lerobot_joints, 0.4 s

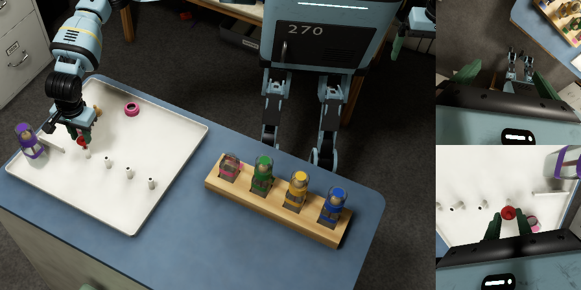R joints 71 85 -69 79 90 -73 5, 380 -646 885, 0 -1 -100, -19 -98 1, 32. L joints 132 52 -71 134 127 -105 89, 273 207 1197, 0 0 -100, 0 -100 0, 110. Torso joints 469. Base. Camera 1187 -163 2019, -59 -7 -81, -12 99 0
{"right_j1.pos": 70.9, "right_j2.pos": 84.9, "right_j3.pos": -69.4, "right_j4.pos": 79.0, "right_j5.pos": 89.6, "right_j6.pos": -73.2, "right_j7.pos": 4.6, "right_grip.pos": 29, "left_j1.pos": 131.7, "left_j2.pos": 52.5, "left_j3.pos": -71.2, "left_j4.pos": 133.8, "left_j5.pos": 127.2, "left_j6.pos": -105.0, "left_j7.pos": 88.8, "left_grip.pos": 100, "t1.pos": 469.2, "forward.pos": 0.0, "left.pos": 0.0, "turn_left.pos": 0.0}

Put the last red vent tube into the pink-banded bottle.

{"right_j1.pos": 70.4, "right_j2.pos": 84.6, "right_j3.pos": -69.7, "right_j4.pos": 78.6, "right_j5.pos": 89.6, "right_j6.pos": -72.5, "right_j7.pos": 4.5, "right_grip.pos": 29, "left_j1.pos": 131.7, "left_j2.pos": 52.5, "left_j3.pos": -71.3, "left_j4.pos": 133.8, "left_j5.pos": 127.2, "left_j6.pos": -105.0, "left_j7.pos": 88.8, "left_grip.pos": 100, "t1.pos": 469.2, "forward.pos": 0.0, "left.pos": 0.0, "turn_left.pos": 0.0}
